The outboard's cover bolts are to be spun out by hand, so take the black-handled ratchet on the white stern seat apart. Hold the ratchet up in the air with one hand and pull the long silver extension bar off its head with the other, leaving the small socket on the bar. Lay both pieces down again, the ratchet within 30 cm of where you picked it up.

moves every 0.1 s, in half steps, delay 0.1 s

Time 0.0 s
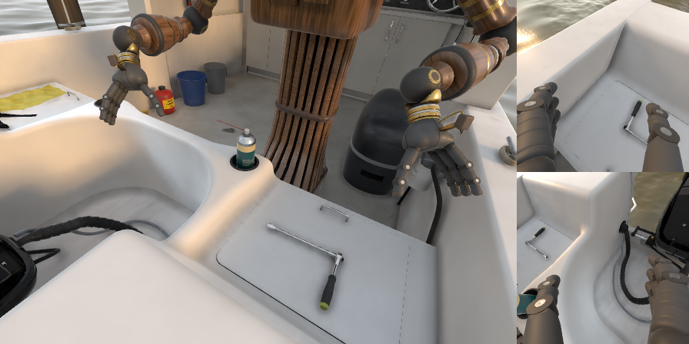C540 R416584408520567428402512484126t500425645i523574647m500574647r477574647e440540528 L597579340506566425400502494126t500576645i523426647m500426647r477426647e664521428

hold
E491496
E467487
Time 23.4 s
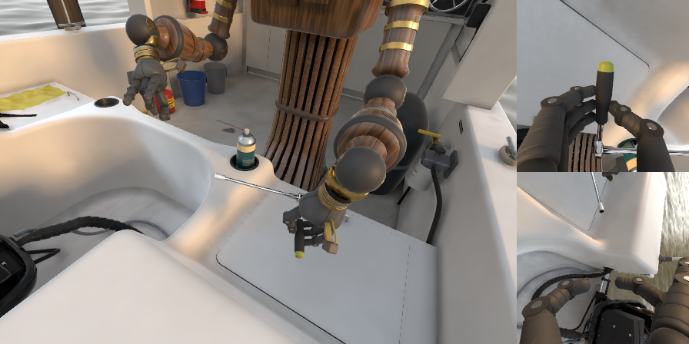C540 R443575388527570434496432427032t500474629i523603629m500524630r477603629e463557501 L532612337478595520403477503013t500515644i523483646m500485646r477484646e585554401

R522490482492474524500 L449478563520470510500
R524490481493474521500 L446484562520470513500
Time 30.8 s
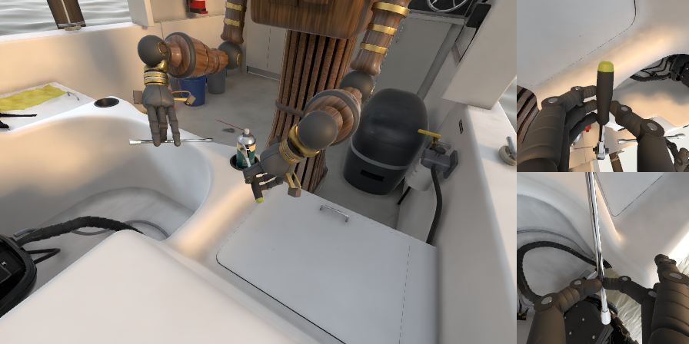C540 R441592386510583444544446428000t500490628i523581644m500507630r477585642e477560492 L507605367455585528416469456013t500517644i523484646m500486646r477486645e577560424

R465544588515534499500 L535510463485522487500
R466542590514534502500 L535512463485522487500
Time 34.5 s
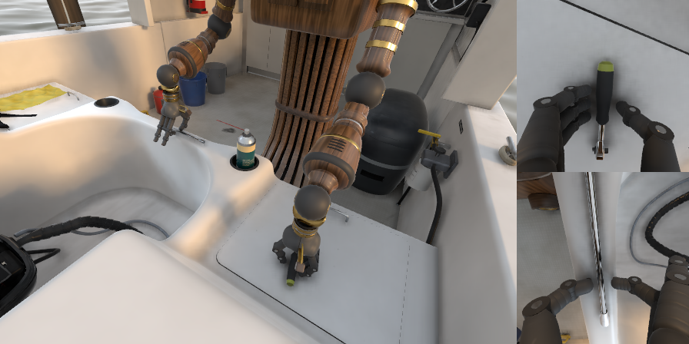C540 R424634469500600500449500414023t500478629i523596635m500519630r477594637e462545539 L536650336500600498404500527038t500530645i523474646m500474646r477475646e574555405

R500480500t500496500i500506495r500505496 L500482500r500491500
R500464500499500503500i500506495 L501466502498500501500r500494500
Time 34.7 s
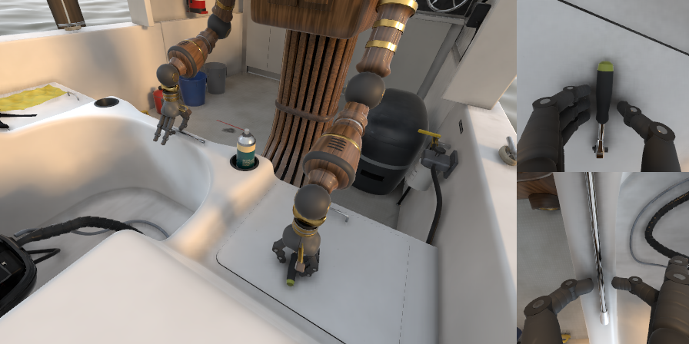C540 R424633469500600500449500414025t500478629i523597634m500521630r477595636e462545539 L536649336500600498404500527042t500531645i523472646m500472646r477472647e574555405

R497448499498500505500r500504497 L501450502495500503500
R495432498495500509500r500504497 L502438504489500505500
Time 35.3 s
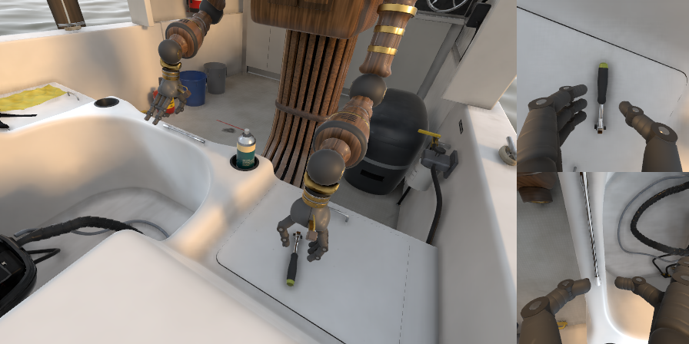C540 R422612468487599494450488414031t500475629i523602629m500523630r477599632e453533550 L536630337491598481404496527047t500534644i523469646m500469646r477468646e583560420

R491460495494500514500 L504458507479500512500
R494474496495500509500r500504496 L503468505484500508500
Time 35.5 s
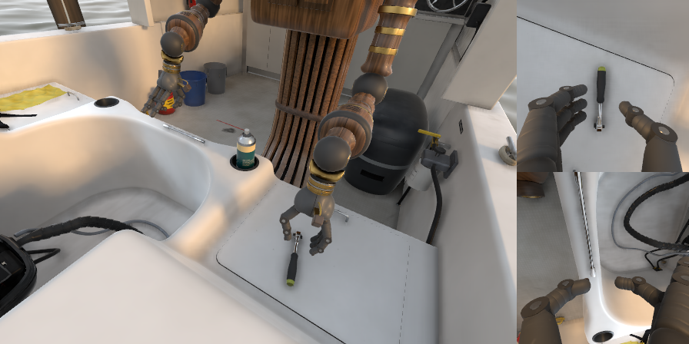C540 R420606467479597491451482415031t500474629i523602629m500523630r477599632e448527553 L537624338485595471404493528047t500534644i523469646m500469646r477468646e589561429

R497488499 L502476504487500506500
L501484502491500504500
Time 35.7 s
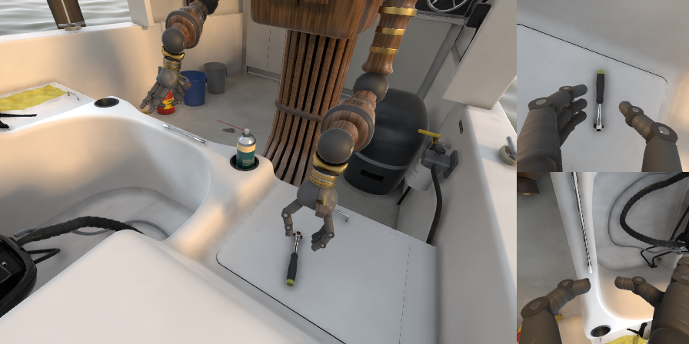C540 R420604467478597490452481415032t500474629i523602629m500523630r477599633e446525554 L537621338483593466404493528047t500534644i523469646m500469646r477468646e590561432

hold
L500498500
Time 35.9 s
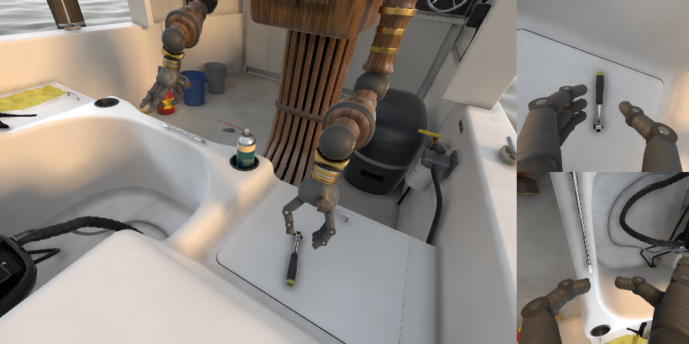C540 R420604467478597490452481415032t500474629i523602629m500523630r477599633e446525554 L537620338482592465404492528047t500534644i523469646m500469646r477468646e591561432

Rr500504496
hold
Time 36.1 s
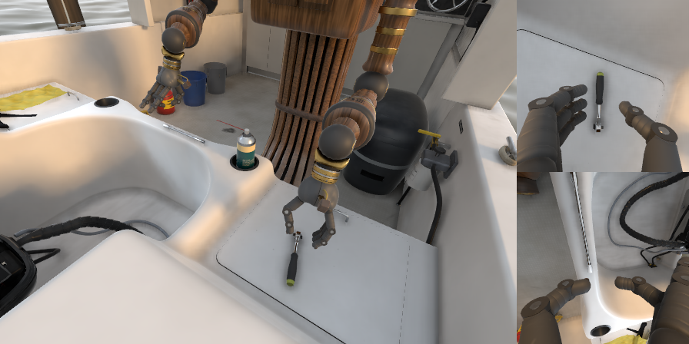C540 R420604467478597490452481415032t500474629i523602629m500523630r477598633e446525554 L537620338482592465404492528047t500534644i523469646m500469646r477468646e591561433

hold
hold
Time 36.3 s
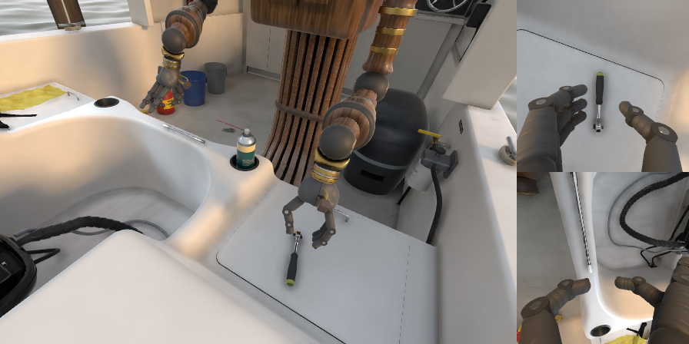C540 R420604467478597491452481415032t500474629i523602629m500523630r477598633e446525554 L537620338482592465404492528047t500534644i523469646m500469646r477468646e591561433

Rr500504496
hold
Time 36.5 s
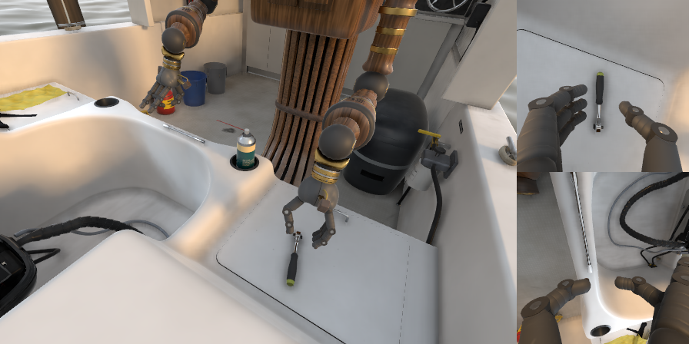C540 R420604467478597491452481415032t500474629i523602629m500523630r477598633e446525554 L537620338482592465404492528047t500534644i523469646m500469646r477468646e591561433

hold
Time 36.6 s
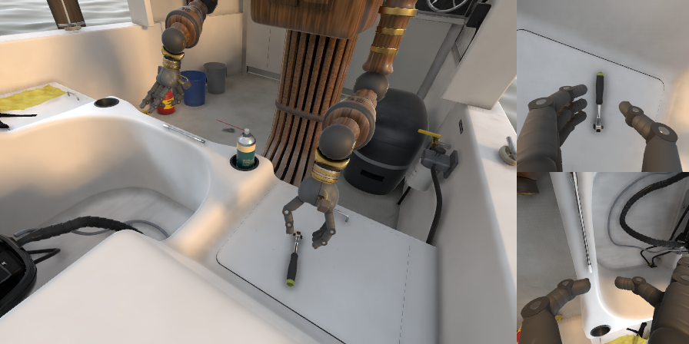C540 R420604467478597491452481415032t500474629i523602629m500523630r477598633e446525554 L537620338482592465404492528047t500534644i523469646m500469646r477468646e591561433

hold
Rr500504496
hold
hold
hold
Rr500504496
hold
hold
hold
Rr500504496
hold
hold
hold
Rr500504497
hold
hold
Rr500504496
hold
Rr500504497
hold
hold
Rr500501499
done
